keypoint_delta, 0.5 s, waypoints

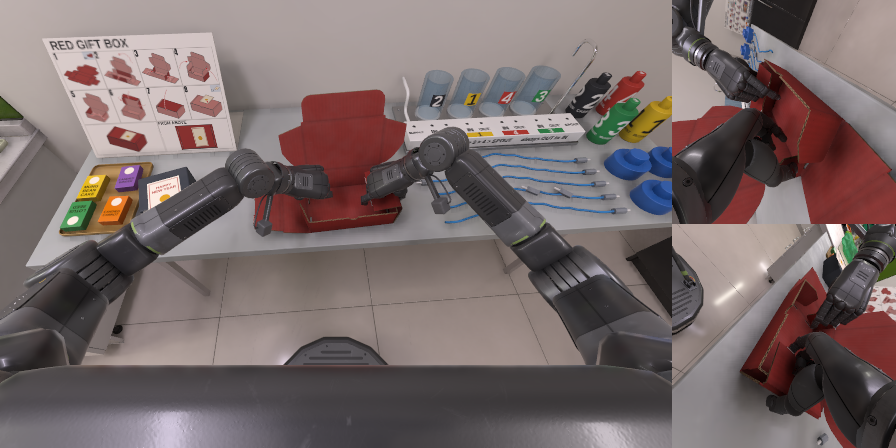R 119 555 416, 11 95 30, -99 14 -7, 45, tips 16 7 124, 16 92 124, 6 44 73, -10 41 64, -22 40 58. L -54 548 429, 0 85 52, -100 0 0, 22, tips 14 -20 124, 15 -72 125, 6 -43 73, -10 -41 63, -22 -40 57. Base. Head 0 58. Camera 1456, 0 85 53, 100 0 0

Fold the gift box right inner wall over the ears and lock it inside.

R491522502494499504506498505t499503501i499493501m500500503r500500501l501499502 L501508489520485525511485517t500499500i500499501m500500501r500500502l500500502 B500500500
